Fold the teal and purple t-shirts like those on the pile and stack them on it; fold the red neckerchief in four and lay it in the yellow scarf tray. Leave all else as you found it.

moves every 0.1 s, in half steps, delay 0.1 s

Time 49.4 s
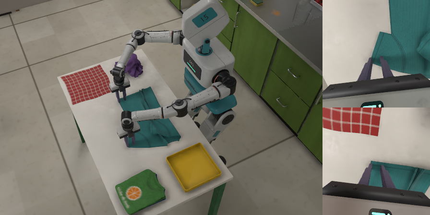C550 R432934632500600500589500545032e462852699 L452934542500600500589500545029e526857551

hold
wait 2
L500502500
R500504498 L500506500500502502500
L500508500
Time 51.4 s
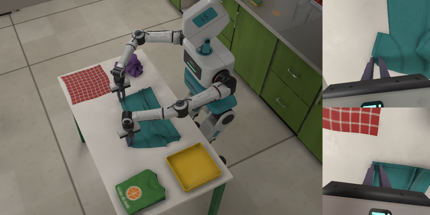C550 R432934632500600500589500545018e462852699 L452934542499600500590501544017e526857550

hold
hold
hold
hold
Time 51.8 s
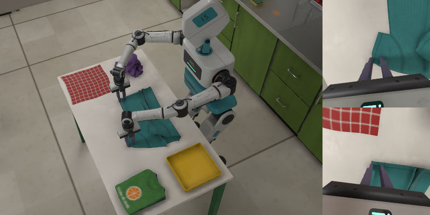C550 R432934632500600500589500545027e462852699 L452934542500600500590500544026e526857551

hold
R500508500500500500496 L500510500500500500496
L502510500
R500508500500500500496 L502508500500500500496
R500508500500500500497 L500508500500500500497
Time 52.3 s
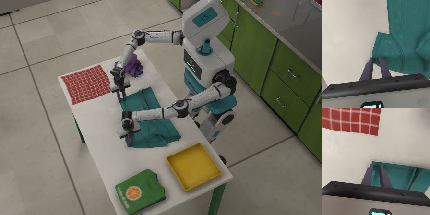C550 R432934632500600500589500545023e462852699 L452934542499600500590501544022e526857550

hold
hold
R500508500500500500497 L500510500500500498497
hold
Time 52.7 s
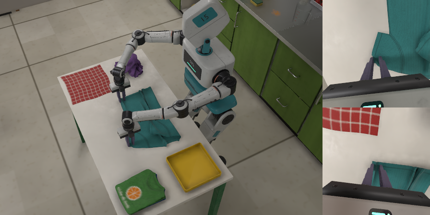C550 R432934632500600500589500545017e462852699 L452934542499600500590501544017e527857549

R500508502 L502508500
hold
R500508502500500500495 L502510500500500500495
hold
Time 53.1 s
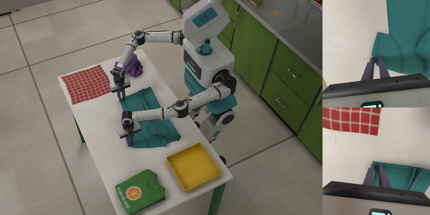C550 R432934632500600500589500545012e462852699 L452934543500600500590500544012e526857550

hold
L502508500
R500508502502500500494 L502508500500500498494
R502506502502500500494 L502508500500500498494
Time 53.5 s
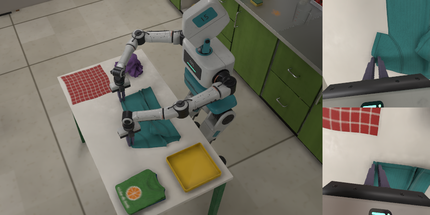C550 R432934632500600500590500545005e462852699 L452934543499600500590501545005e527856549

R502508502500500500500 L502508500
R502508502
L502510500
hold
hold
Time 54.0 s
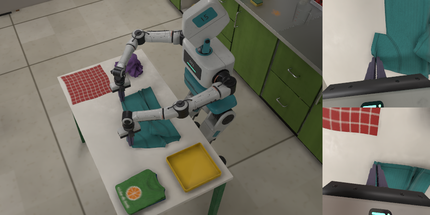C550 R432934632499600500590501545005e462852700 L453934543500600500590500545005e527856549

hold
hold
R496502499 L494502497495500505500
R491498495 L485496494492500511500
R483496492500500502500 L477494489492500515500
